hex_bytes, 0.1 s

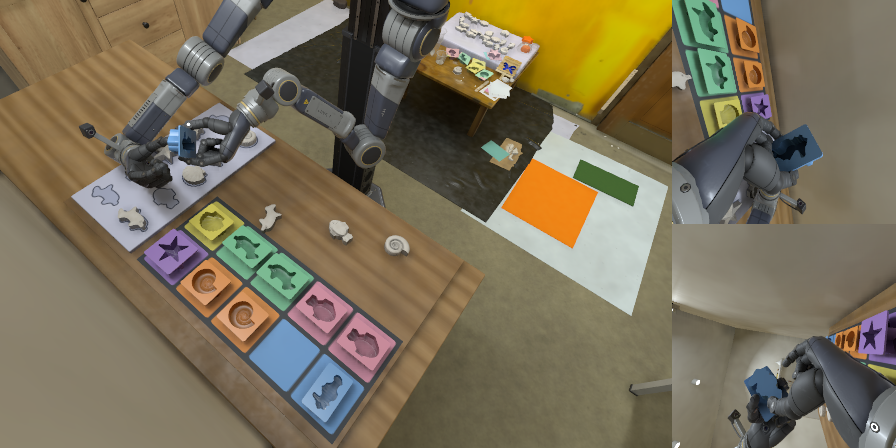R -323 575 520, 82 -58 -1, 4 8 -100, 34, tips 15 13 124, 15 80 126, 6 44 74, -10 40 66, -22 39 59. L -276 551 528, -98 -6 -17, -9 -64 76, 24, tips 15 -19 124, 15 -73 125, 7 -45 62, -10 -42 56, -22 -42 51. Base. Camera 783, 5 84 53, 100 -6 0

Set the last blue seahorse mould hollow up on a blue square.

7FE7FB806800800800A5C800800800800800800800800800800800800800800800800800800800800800E76800800800800800800800800800800800800800800800800800800
